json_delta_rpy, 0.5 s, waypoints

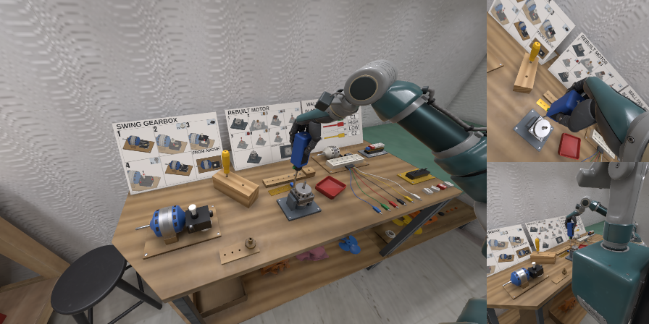R 539 -264 1105, 1 1 -100, 93 37 1, 35, tips 20 22 124, 22 73 126, 4 72 125, -13 64 121, -27 67 109. Base. Head -9 36. Camera 140 -19 1362, 80 -12 -59, -16 -99 0

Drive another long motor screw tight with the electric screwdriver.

{"arm": {"position": {"x": -1.1, "y": -0.3, "z": 12.4}, "rotation": {"roll": -0.4, "pitch": 0.1, "yaw": -4.1}, "grip": 0.21, "thumb": {"thumb_x": -1.1, "thumb_y": 37.2, "thumb_z": -15.0}, "index": {"index_x": -1.6, "index_y": -26.6, "index_z": -8.1}, "middle": {"middle_x": -0.1, "middle_y": -13.4, "middle_z": -4.8}, "ring": {"ring_x": 1.0, "ring_y": -0.5, "ring_z": -0.2}, "little": {"little_x": 0.1, "little_y": -0.1, "little_z": 0.0}}, "base": {"forward": -0.3, "left": -0.8, "turn_left": 0.0}, "head": {"pan": 0.3, "tilt": 0.3}}
